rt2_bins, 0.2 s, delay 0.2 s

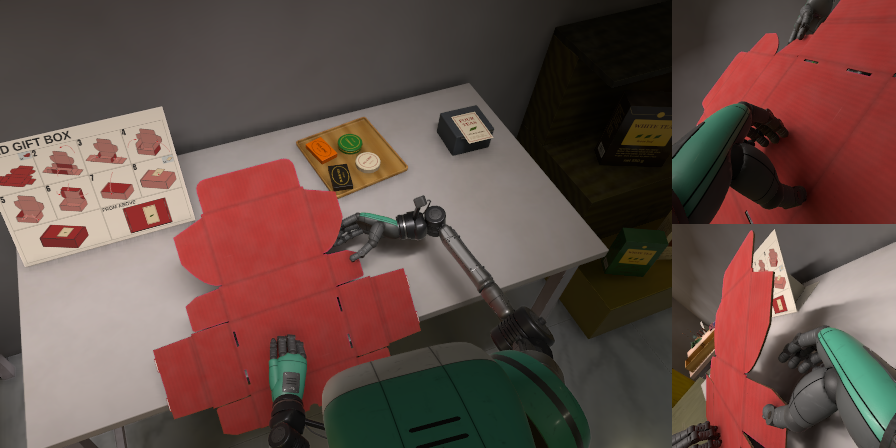R 593 -264 107, -12 97 -22, 99 12 0, 56, tips 15 11 124, 21 82 126, 4 82 125, -12 82 122, -28 84 110. L 465 -28 16, 62 -17 -77, -56 58 -59, 64, tips 13 -5 124, 21 -84 126, 4 -84 125, -12 -86 122, -28 -89 109. Base. Camera -18 216 1174, 50 -37 -78, -59 -81 1

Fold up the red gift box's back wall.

0 138 149 123 125 117 133 108 128 128 128 128 128 128 128 128 128 128 128 128 128 128 128 128 128 128 128 128 128 126 128 129 128 128 128 128 128 128 128 128 128 128 128 128 128 128 128 128
